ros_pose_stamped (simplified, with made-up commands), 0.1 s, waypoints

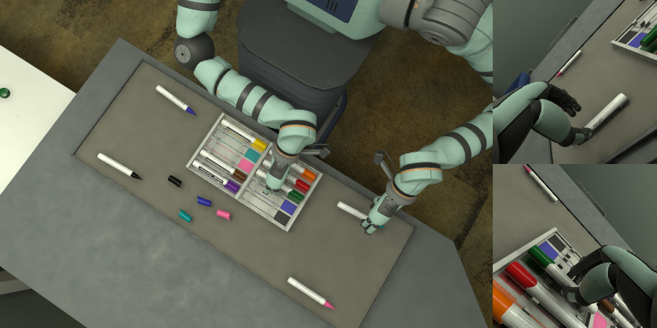R 387 141 856, -1 3 -100, 100 3 0, 11, tips 13 26 104, 18 50 105, 3 50 105. L 336 368 881, 0 0 -100, -100 -8 0, 30, tips 13 -18 104, 17 -60 105, 4 -61 105. Base. Camera 556 161 1893, -16 -10 -98, -54 84 0
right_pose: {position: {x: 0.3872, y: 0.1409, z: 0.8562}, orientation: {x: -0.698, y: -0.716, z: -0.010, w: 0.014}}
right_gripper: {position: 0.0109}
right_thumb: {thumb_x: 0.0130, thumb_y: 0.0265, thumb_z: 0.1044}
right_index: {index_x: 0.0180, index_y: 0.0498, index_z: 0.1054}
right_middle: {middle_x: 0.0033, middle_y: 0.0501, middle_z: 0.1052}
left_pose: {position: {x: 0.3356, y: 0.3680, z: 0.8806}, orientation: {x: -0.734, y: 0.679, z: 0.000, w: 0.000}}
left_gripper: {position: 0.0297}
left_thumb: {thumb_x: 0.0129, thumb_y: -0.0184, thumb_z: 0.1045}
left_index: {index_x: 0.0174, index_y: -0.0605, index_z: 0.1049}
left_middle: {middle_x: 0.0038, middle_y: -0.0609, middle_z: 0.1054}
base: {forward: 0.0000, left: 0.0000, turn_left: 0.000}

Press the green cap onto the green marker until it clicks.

right_pose: {position: {x: 0.3875, y: 0.1415, z: 0.8489}, orientation: {x: -0.700, y: -0.714, z: -0.011, w: 0.013}}
right_gripper: {position: 0.0000}
right_thumb: {thumb_x: 0.0148, thumb_y: 0.0388, thumb_z: 0.1002}
right_index: {index_x: 0.0175, index_y: 0.0427, index_z: 0.1029}
right_middle: {middle_x: 0.0036, middle_y: 0.0474, middle_z: 0.1044}
left_pose: {position: {x: 0.3364, y: 0.3683, z: 0.8806}, orientation: {x: -0.734, y: 0.679, z: 0.006, w: 0.000}}
left_gripper: {position: 0.0296}
left_thumb: {thumb_x: 0.0127, thumb_y: -0.0182, thumb_z: 0.1045}
left_middle: {middle_x: 0.0029, middle_y: -0.0613, middle_z: 0.1054}
base: {forward: 0.0000, left: -0.0002, turn_left: 0.000}
